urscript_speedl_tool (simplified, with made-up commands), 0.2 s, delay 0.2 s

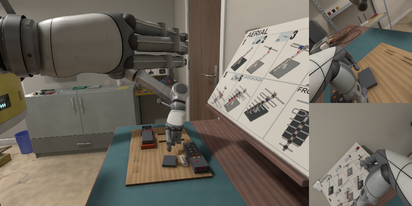R -15 -15 305, 49 14 86, 87 -1 -49, 104, tips 9 -10 133, 25 112 135, 7 113 135, -11 113 131. L 39 350 638, -12 99 -10, 17 12 98, 32, tips 14 -18 124, 16 -84 126, 6 -47 80, -11 -43 71. Base. Camera 410, -2 25 97, 100 6 0

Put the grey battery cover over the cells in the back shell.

right: speedl(in_tool([0.000, 0.000, 0.000, 0.00, 0.00, 0.00]), a=5)
right: rq_move(0)
right: set_thumb([0.000, 0.000, 0.000])
right: set_index([0.000, 0.000, 0.000])
right: set_middle([0.000, 0.000, 0.000])
right: set_ring([0.000, 0.000, 0.000])
left: speedl(in_tool([0.001, -0.004, -0.006, 0.07, -0.13, -0.15]), a=5)
left: rq_move(172)
left: set_thumb([0.000, 0.000, 0.000])
left: set_index([0.000, 0.000, 0.000])
left: set_middle([0.000, 0.000, 0.000])
left: set_ring([0.000, 0.000, 0.000])
set_base([0.000, 0.000, 0.00])
